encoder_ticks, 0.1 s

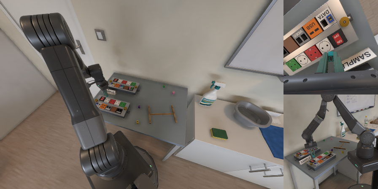R joints 19 47 90 0 47 70, 486 -217 92, -7 2 -100, 100 3 -7, 13. Torso joints 479. Base. Head -43 50. Camera -112 -54 737, 47 -44 -76, -69 -73 0
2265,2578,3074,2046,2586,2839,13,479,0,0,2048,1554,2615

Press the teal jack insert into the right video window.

2262,2544,3153,2045,2553,2741,0,479,0,0,2048,1555,2615
